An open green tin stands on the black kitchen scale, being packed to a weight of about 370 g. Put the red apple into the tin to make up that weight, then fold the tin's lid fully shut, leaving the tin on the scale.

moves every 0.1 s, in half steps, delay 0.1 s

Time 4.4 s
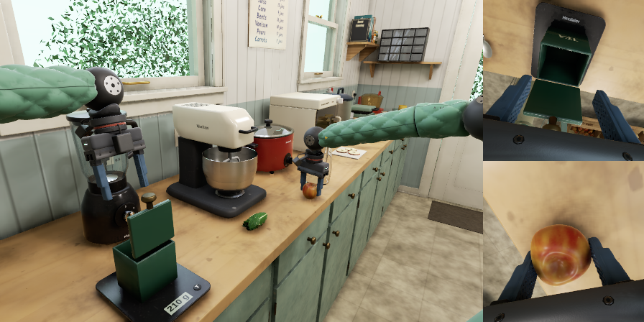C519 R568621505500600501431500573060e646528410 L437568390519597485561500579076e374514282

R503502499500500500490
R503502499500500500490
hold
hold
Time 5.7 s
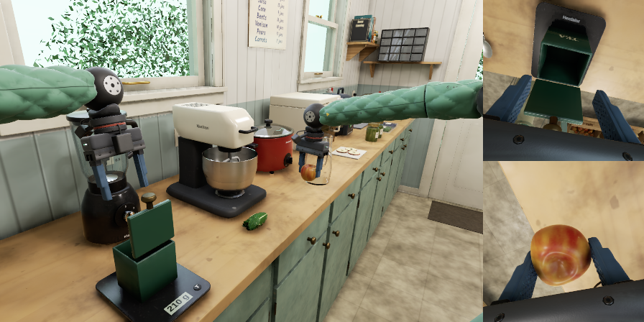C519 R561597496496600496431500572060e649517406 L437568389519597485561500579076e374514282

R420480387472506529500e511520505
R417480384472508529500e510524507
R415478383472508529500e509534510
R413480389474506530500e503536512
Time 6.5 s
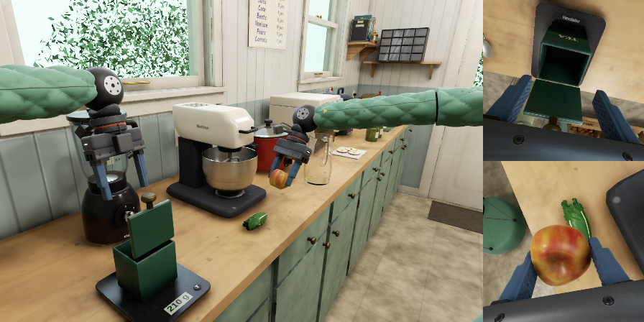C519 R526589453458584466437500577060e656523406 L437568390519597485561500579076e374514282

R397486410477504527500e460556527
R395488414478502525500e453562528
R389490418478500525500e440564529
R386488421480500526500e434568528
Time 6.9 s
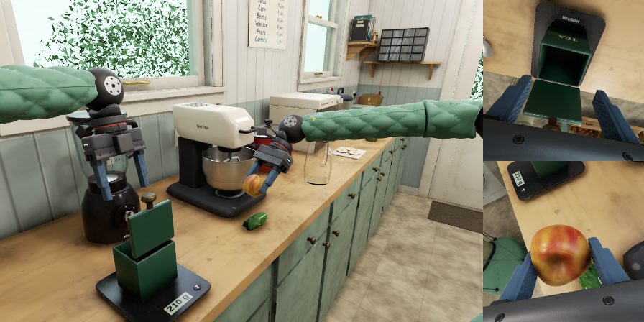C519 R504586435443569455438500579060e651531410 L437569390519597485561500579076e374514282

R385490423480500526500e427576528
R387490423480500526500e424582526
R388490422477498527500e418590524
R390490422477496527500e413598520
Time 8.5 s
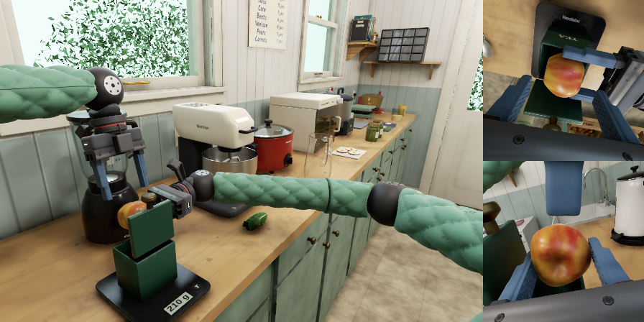C519 R438582386439500421421500561060e598586414 L437568390519597485561500579076e374514282

R502496496
hold
L506504496
L509522495
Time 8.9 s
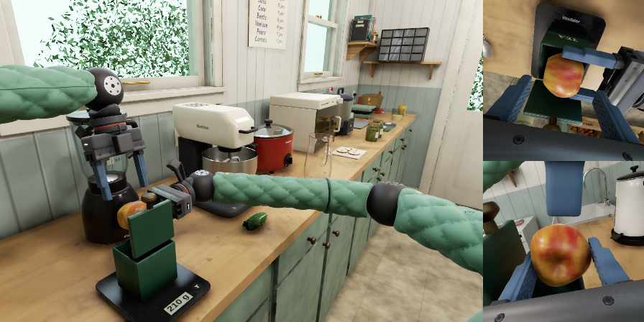C519 R438582386439500421421500561060e598586414 L437569390519597485561500579076e374514282

L512540492
L513550490
L511550489500500500460
L510540491500500500460
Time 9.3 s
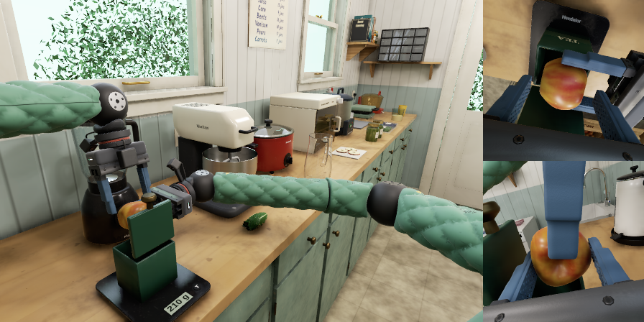C519 R438582386439500421421500561060e598586414 L439579388519597485561500579071e373517283

L509522493500500500460
L506508496500500500490
L506504496500500500490
L506504496500500500490
hold
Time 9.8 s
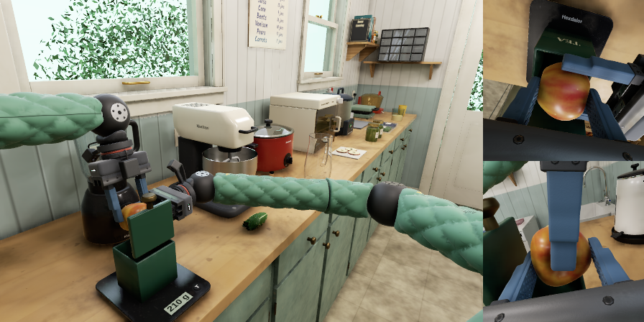C519 R438583386439501421421500561060e598586414 L440581388519597485561500580056e373518283

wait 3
R501488498499500502513
hold
hold
R501496498
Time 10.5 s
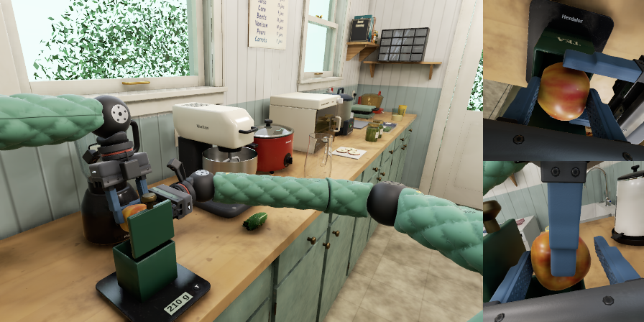C519 R438582386439500420420500561073e598586414 L440582388519597485561500580055e373518283

R508498506
R519498521
R538496544 L507502494
R556494563501500498500 L516516487
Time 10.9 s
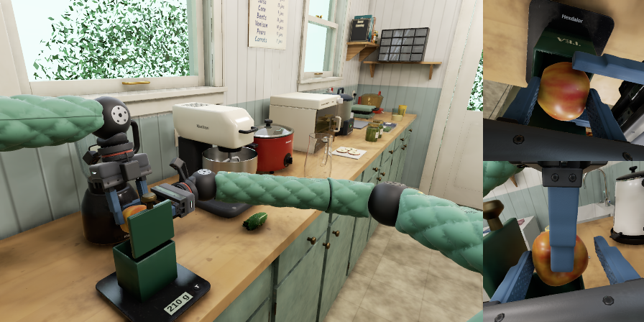C519 R442582391439500421421500561073e601586415 L440583388519597485561500580055e373518283

R566484565506500496500e542474509 L520532483
R571470552512500492500e549448512 L523542482
R568458529516500487500e545428513 L520544484
R565454515520500484500e544418510 L515542485
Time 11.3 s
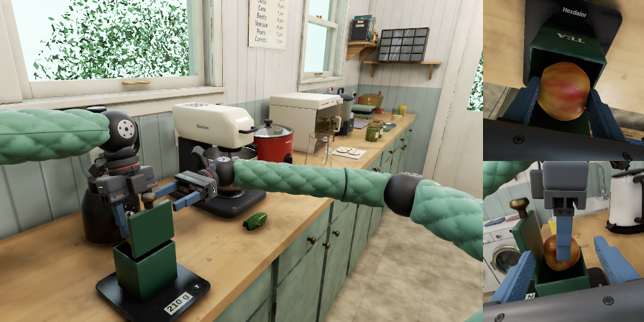C519 R454578401439507421421500561073e610580417 L444590385519597485561500580055e372520283

R553456508518500488500e534426506 L511540489
R538468503512498492500e516454503 L508538492e501508518
R522482501507498494500 L506540496e498512521
L503536497e498506521
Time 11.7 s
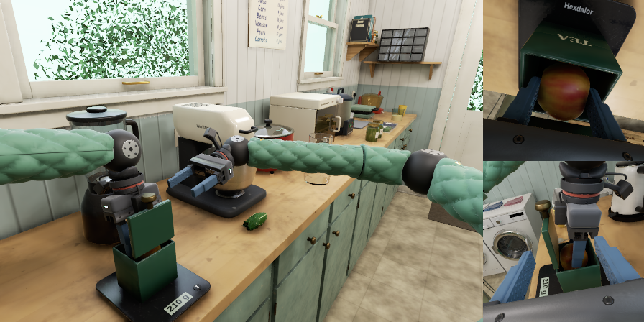C519 R463571403441520422421500561073e620564418 L446600383519597485561500579055e371523284

L503540497502500501500
R503498497 L503540497
L503538497503500503500
L504532495
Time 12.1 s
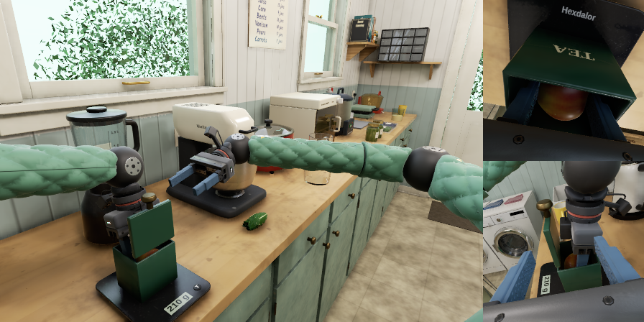C519 R464571403441521422420500561073e620563418 L446610383518597486561500580055e371525286

L503520497
L503512497
hold
hold
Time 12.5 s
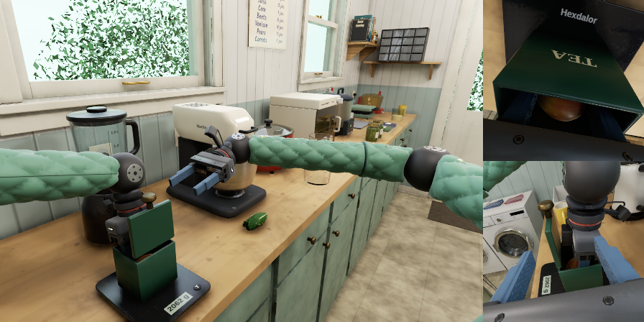C519 R464571403441521422420500560073e620563418 L446611383518597487561500579055e371525287

R502498501
L504510495502500501500
hold
R503494497
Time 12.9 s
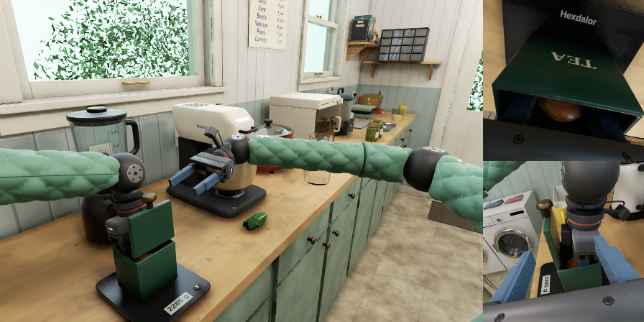C519 R464571403441521422420500561073e620563418 L445611383517598487561500579055e371525287

hold
hold
R503496499
hold
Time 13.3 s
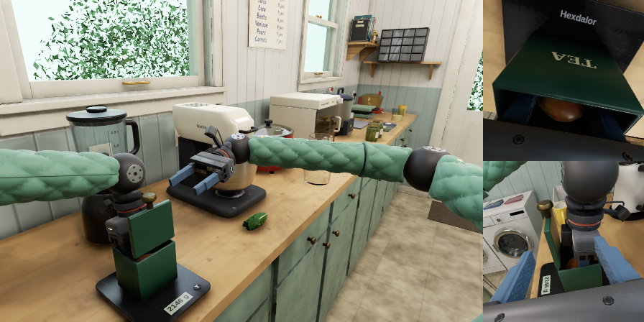C519 R464571403441521422420500561073e620563418 L446611383517598487561500579055e371525287

L504510495500500500510
L504510495500500500504
hold
L504504495
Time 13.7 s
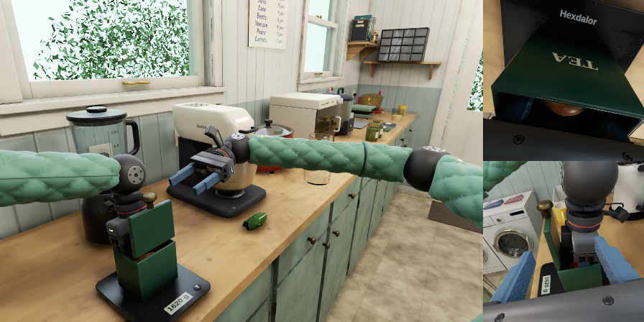C519 R464571403441521422420500561073e620563418 L446613383517598487561500579059e371525287

hold
hold
L502492496
L501478498498500499500
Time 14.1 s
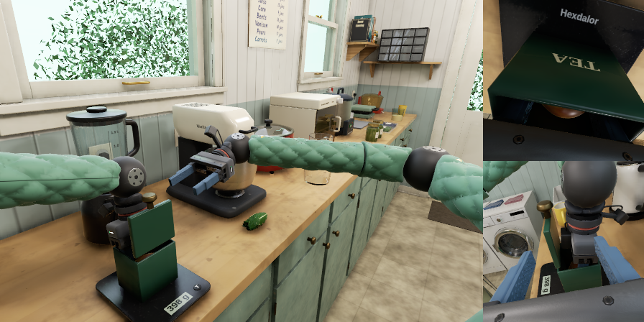C519 R464570403441521422420500561073e620563418 L446613383517598487561500579059e371525287

L500458500497500497500
L500440500
L500428500499500497500
L497422501
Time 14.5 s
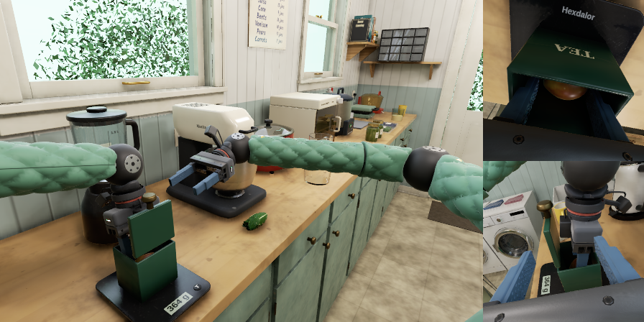C519 R464571403441521422420500561073e620563418 L445603383519597486561500579059e371523285

L493416506
L487408510501500503500
L485398511502500505500e512470503
L486394512504500506500e512470503
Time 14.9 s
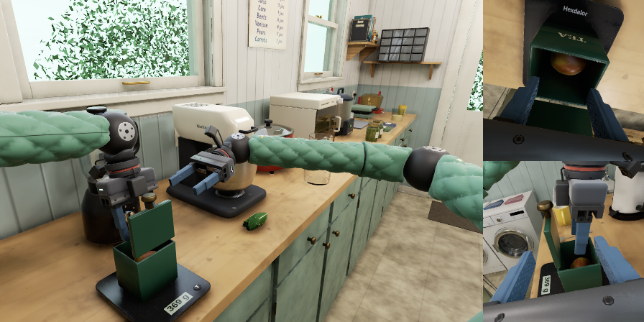C519 R464571403441521422420500561073e620563418 L443584385518597486561500579059e372518282

L491406507504500506500
L494430504504500506500
L497454501502500505500
L500478500
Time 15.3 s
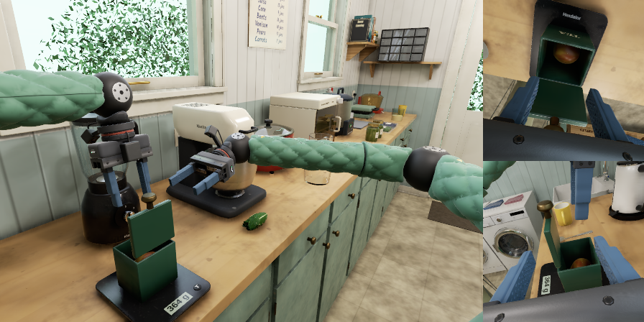C519 R464570403441521422420500561073e620563418 L441570387515598489561500579059e374515281

hold
hold
L503496497
hold
R503496497
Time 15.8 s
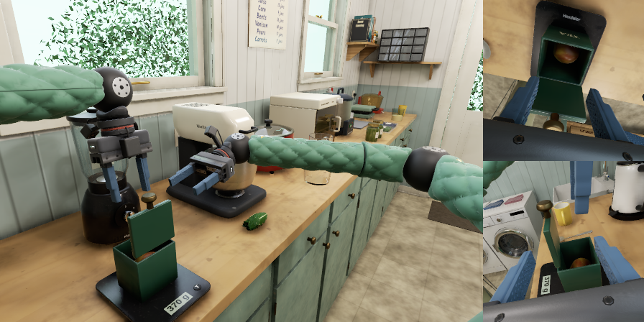C519 R464571403441521422420500561073e620563418 L441569387514598489561500579059e374513281

hold
L503496497
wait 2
L514492487503500503500
L530486476506500507500
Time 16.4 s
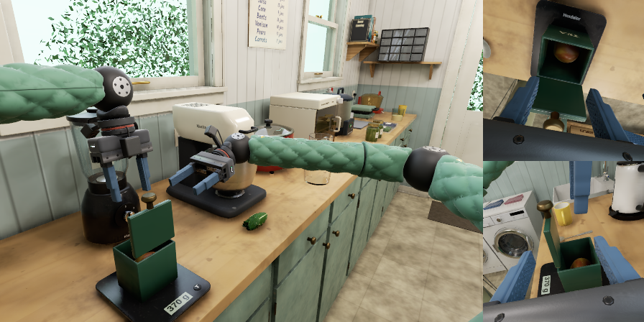C519 R464571403441521422420500561073e620563418 L441569387514598489561500579059e374513281

L554480460510500513500
L570480447511500515500
L576490445511500515500
L567506450510500513500
